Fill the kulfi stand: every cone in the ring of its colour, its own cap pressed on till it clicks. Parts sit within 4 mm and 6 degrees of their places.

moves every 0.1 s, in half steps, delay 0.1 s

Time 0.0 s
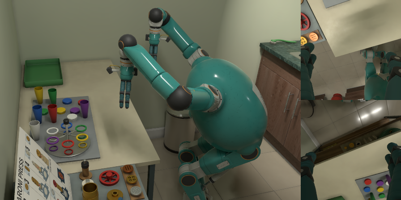C529 R511672667499600499492499400126t500425646i512574647m488574647e523637737 L482673563499600500507500600126t500575645i512426647m488426647e533650520

hold
R500494500e489508498 L500494500
R503480500e473516492 L503480500e503482500
R501466498e465512485 L503464500e504466501
R500452500e468502482 L500452500e505456504
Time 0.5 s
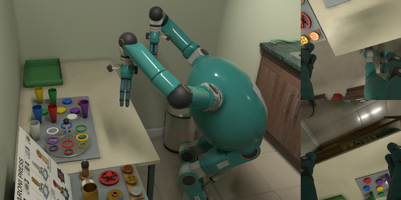C529 R511669667499600499492499400126t500425646i512574647m488574647e520639737 L483670563499600500507500600126t500575645i512426647m488426647e533648520

R500444500502500501500e473494479 L500444500e500452506
R500450500e483484483 L500450500499500502500e502456504
R500460500e494476492 L500458500e503460503
R500462500500500500500e500470497 L500462500500500500500e503462503
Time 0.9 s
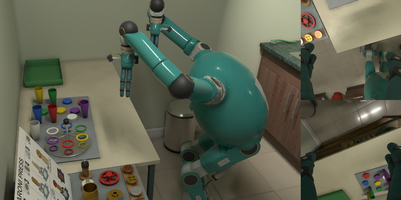C529 R511658667499600500492500400126t500425646i512574647m488574647e515637732 L483659563499600500507500600126t500575645i512426647m488426647e533638521

R499464502e504466501 L497464500e502460501
R497476500e505470504 L497478500e504464498
R497494500e502486504 L497494500
R498502499500500497500e502498504
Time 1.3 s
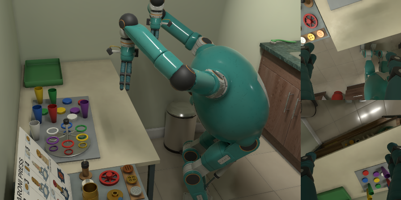C529 R511652667499600500492499400126t500425646i512574647m488574647e515630732 L482653563499600500507500600126t500575645i512426647m488426647e534630521

Re500502500
L500496500500500500500
hold
B500500501
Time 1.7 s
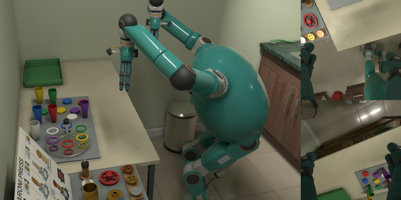C529 R511652667500600499492499400126t500425646i512574647m488574647e515630733 L482653563499600500507500600126t500575645i512426647m488426647e534630521

B501500505
R500500500 B502499513
L500500500 B504498522
B506498531
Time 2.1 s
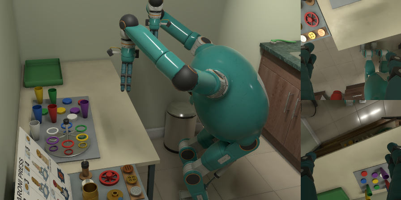C529 R510652665500600499495499400126t500425646i512574647m488574647e513630731 L484653561499600500505500600126t500575645i512426647m488426647e536630520

B507498538
B508497546
B510497553
B511497560
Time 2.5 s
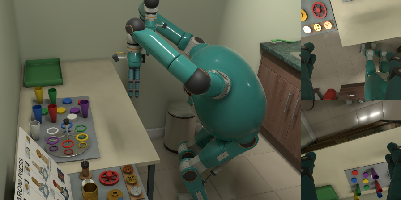C529 R504652655500600499507499400126t500425646i512574647m488574647e501630722 L491653548499600500493500600126t500575645i512426647m488426647e546630515

B512496566
B513496570
B514496575
B514496578
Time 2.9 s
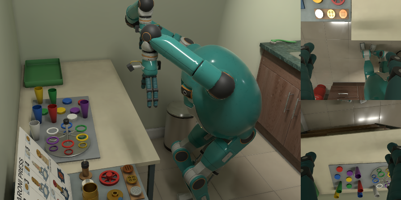C529 R498652637500600499527499404126t500425646i512574647m488574647e482630704 L506653530499600500473500596126t500575645i512426647m488426647e566630509

B514495580
B515495583
B515495584
B515496584
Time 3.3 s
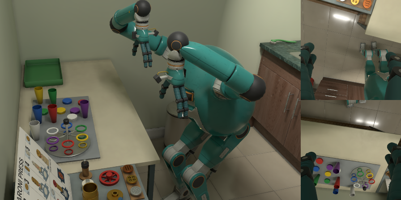C529 R495652615500600499549499413126t500425646i512574647m488574647e464630676 L529653513499600500450500587126t500575645i512426647m488426647e592630507

B515496583
B515496582
B515496579
B514496575
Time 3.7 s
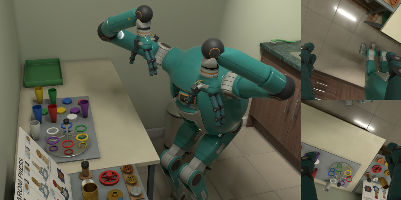C529 R498652592500600500569499428126t500425646i512574647m488574647e453630643 L556653501499600500431500572126t500575645i512426647m488426647e619630511

B513496571
B512496567
B511496560
B509497553
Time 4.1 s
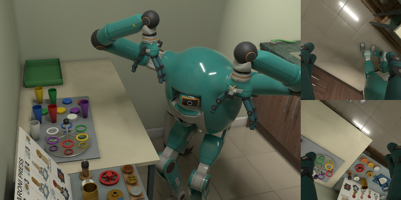C529 R505652574500600500583499444126t500425646i512574647m488574647e450630614 L580653497499600499417500556126t500575645i512426647m488426647e640630520

B508497547
B507497540
B506498531
B504499523
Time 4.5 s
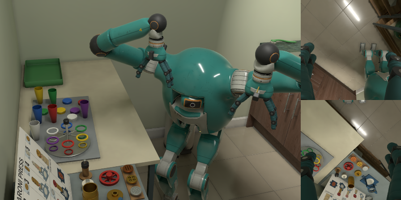C529 R511652563500600500589499455126t500425646i512574647m488574647e452630594 L596653497499600499410500545126t500575645i512426647m488426647e653630528

B503499515
hold
hold
hold
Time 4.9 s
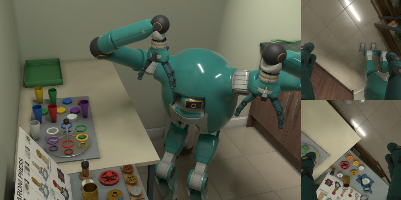C529 R513652560500600500591499458126t500425646i512574647m488574647e453630587 L600653497500600499409500541126t500575645i512426647m488426647e657630532

hold
hold
hold
R477512514t500503500i500497500m500497500e477496530
R452524530t500512500i500489500m500489500e453492566
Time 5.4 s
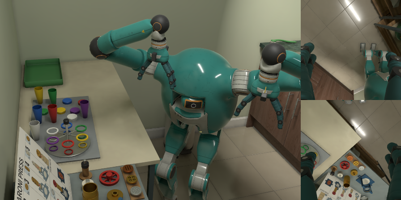C529 R513653560501600500591499458126t500425646i512574647m488574647e453630587 L600653497500600499409500541126t500575645i512426647m488426647e657630531

R433532543i500488500m500488500e441490595
R425538549t500510499i500489499m500489499e439502603
R420542552t500507499i500490499m500490499e440522602
R417542553t500506500i500489500m500489500e447536597
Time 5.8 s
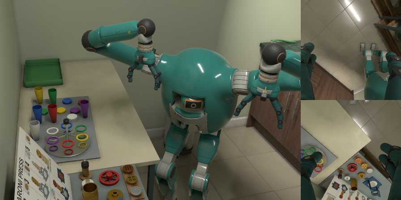C529 R498660570501600499591499458105t500438646i512560647m488560647e441629605 L600653497500600499409500541126t500575645i512426647m488426647e657630532

R418540551t500506500i500488500m500488500e456538599
R420540552t500506500i500487500m500487500e466534606
R420542552502500501500t500507500i500488500m500488500e477530612
R421542551t500508500i500488500m500488500e488526614
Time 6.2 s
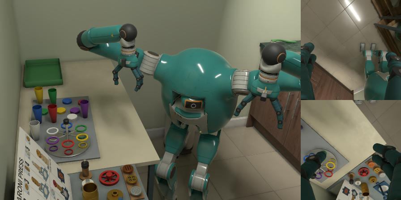C529 R480669581501600499591499458084t500445646i512546646m488546646e431637627 L600653497500600499409500541126t500575645i512426647m488426647e657630531

R420540549t500509500i500490500m500490500
R418540551t500509500i500495500m500495500
R420542552t500509500i500496500m500496500
R421542551t500509500
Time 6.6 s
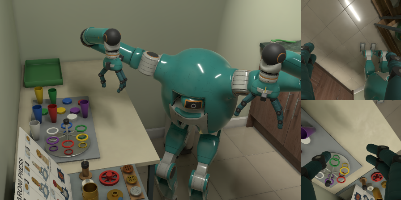C529 R463678591500600500591499458064t500455646i512536647m488536647e431642652 L600653497500600499409500541126t500575645i512426647m488426647e657630531

R420540552t500502500i500497500m500497500
R421540551t500513498i500488498m500488498
R418542551t500501500i500499500m500499500
R420544549t500512498i500493499m500493499
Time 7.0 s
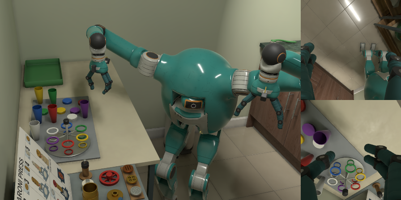C529 R446687602500600500591500458048t500465645i512530646m488530646e438643674 L600653497500600499409500541126t500575645i512426647m488426647e657630531

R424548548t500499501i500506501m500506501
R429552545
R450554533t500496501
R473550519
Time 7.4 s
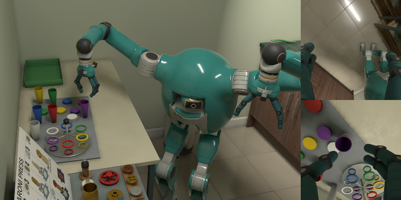C529 R430698612500600500591500458049t500466645i512533647m488533647e445643685 L600653497500600499409500541126t500575645i512426647m488426647e657630531

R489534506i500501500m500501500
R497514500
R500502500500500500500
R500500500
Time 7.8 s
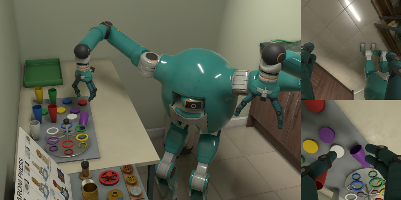C529 R427704614500600500591500458052t500465646i512534647m488534647e447642686 L600653497500600499409500541126t500575645i512426647m488426647e657630531

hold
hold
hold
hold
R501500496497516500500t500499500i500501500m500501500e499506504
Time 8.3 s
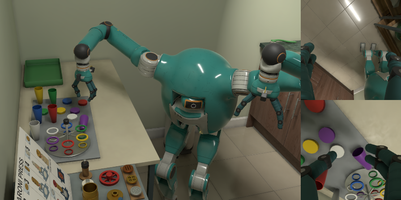C529 R427704614500600500591500458052t500465646i512534647m488534647e447642686 L600653497500600499409500541126t500575645i512426647m488426647e657630531

R501502493493530499500
R499504492491536498500
R501504493493536496500
R501502493491536498500
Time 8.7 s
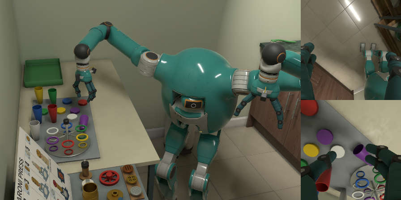C529 R428704612500600496582497443053t500464646i512535647m488535647e447643687 L600653497500600499409500541126t500575645i512426647m488426647e657630532

R499502492491536498500
R501502493493536496500
R501504493493536496500e505504507
R501504493491536495500
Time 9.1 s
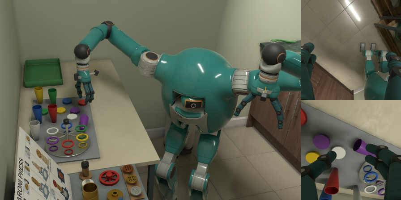C529 R428705611501599490564492424053t500464646i512535647m488535647e448642688 L600653497500600499409500541126t500575645i512426647m488426647e657630532

R501502490492534493500
R501502490492534493500
R499504492492536493500
R501504493492536493500
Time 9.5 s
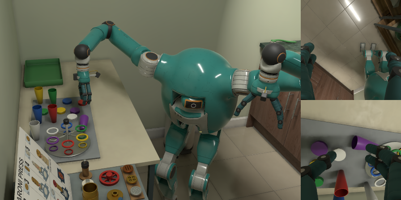C529 R428705608502599484542484410053t500464646i512535647m488535647e449643689 L600653497500600499409500541126t500575645i512426647m488426647e657630532

R501502493492534493500
R501502493491534492500e506504508
R501504493492536491500
R501504493492536491500
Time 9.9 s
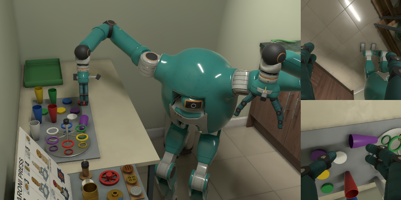C529 R428706607502597477516477404053t500464646i512535647m488535647e451642691 L600653497500600499409500541126t500575645i512426647m488426647e657630532

R501504493492534491500
R499502492492534491500
R499502492494534489500
R501504493492534488500
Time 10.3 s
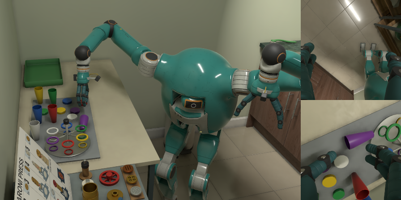C529 R428707605503596471489472405053t500464646i512535647m488535647e452642692 L600653497500600499409500541126t500575645i512426647m488426647e657630532

R501504493492534488500e505504507
R501504493492534488500
R499504492493534486500
R501506493493534486500
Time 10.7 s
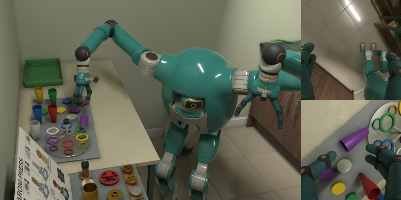C529 R428707603503594465462469413053t500464646i512535647m488535647e453642693 L600653497500600499409500541126t500575645i512426647m488426647e657630532

R501506493493534486500
R501506493493532486500
R501506493493532486500
R500506494493532483500
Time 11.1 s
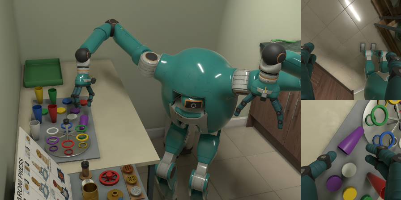C529 R428709601504591460439470427053t500464646i512535647m488535647e454641693 L600653497500600499409500541126t500575645i512426647m488426647e657630532

R500506494493532483500e505504507
R500506494493532483500
R501508496493532483500
R501508496493532483500
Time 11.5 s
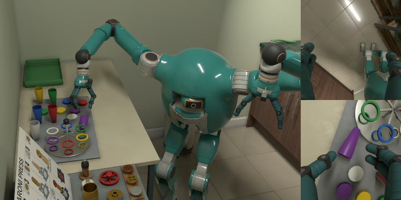C529 R428710600505589454420476445053t500464646i512535647m488535647e455641694 L600653497500600499409500541126t500575645i512426647m488426647e657630532

R501508496492532482500
R500508497493530481500
R498510499493530481500
R498510499493530481500
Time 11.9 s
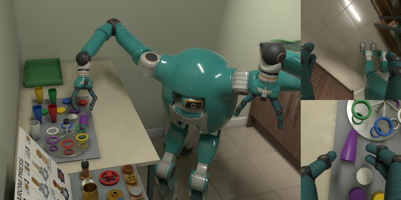C529 R428711599505586448407485466053t500464646i512535647m488535647e456640694 L600653497500600499409500541126t500575645i512426647m488426647e657630532

R501510498495530482500
R501514498495524485500
R502520501496516489500
R500516500498508493500
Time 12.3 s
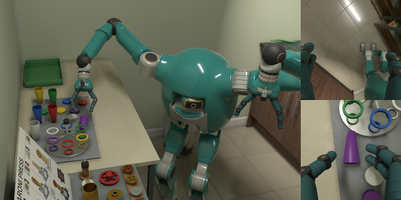C529 R428714599505582444401497487053t500464646i512535647m488535647e457639694 L600653497500600499409500541126t500575645i512426647m488426647e657630532

R500508500
hold
hold
R498518499
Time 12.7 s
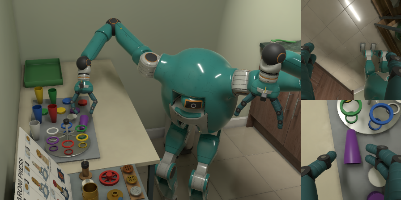C529 R428716599506582443400500491053t500464646i512535647m488535647e456640694 L600653497500600499409500541126t500575645i512426647m488426647e657630532

R498534499
R498538499e485510493
R498532499
R500530500
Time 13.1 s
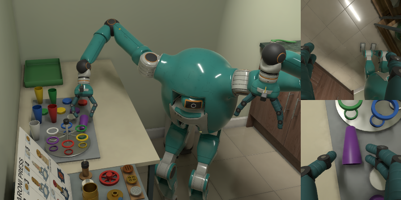C529 R428722598506582443400500491053t500464646i512535647m488535647e454641693 L600653497500600499409500541126t500575645i512426647m488426647e657630532

R500528500
R500520500
hold
R502502501
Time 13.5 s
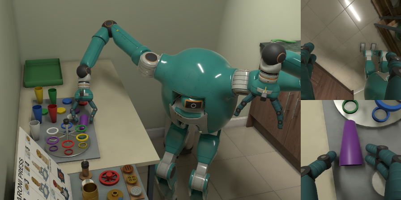C529 R428727598506582443400500490053t500464646i512535647m488535647e451642691 L600653497500600499409500541126t500575645i512426647m488426647e657630532

hold
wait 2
Rt500505500i500495500m500495500
hold
Rt500505500i500495500m500495500
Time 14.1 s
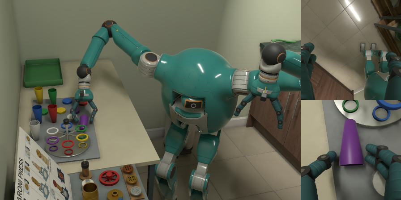C529 R428727598506582443400500490052t500465646i512534647m488534647e451642691 L600653497500600499409500541126t500575645i512426647m488426647e657630532

Rt500505500i500495500m500495500
Rt500504499i500497499m500497499
Rt500514497i500490498m500490498
Rt500503500i500498500m500498500
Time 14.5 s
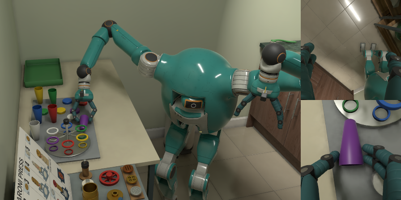C529 R428727598506582443400500490040t500471646i512528647m488529647e451642691 L600653497500600499409500541126t500575645i512426647m488426647e657630532

Rt500508498i500494499m500493499
Rt500513496i500490498m500488497
Rt500512496i500491497m500489497
R500484500t500510497i500492498m500490498
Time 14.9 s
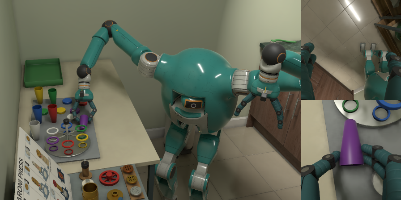C529 R428727598506582443400500490036t500474645i512526646m488527646e451642691 L600653497500600499409500541126t500575645i512426647m488426647e657630532

R500456500t500508498i500494499m500492499
R498436499508496507500t500506499i500496499m500494499
R494428495517490514500t500504499i500497499m500495499
R487432491523484520500t500503499m500496499
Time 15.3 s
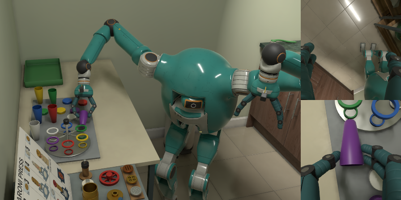C529 R428720598505583444401499489036t500474645i512526646m488527647e454640692 L600653498500600499409500541126t500575645i512426647m488426647e657630532

R475436486524484521500i500498500e486486477
R463444481526484522500e471494467
R457454476527484521500t500505499
R450464472528484519500t500506499i500497499m500495499
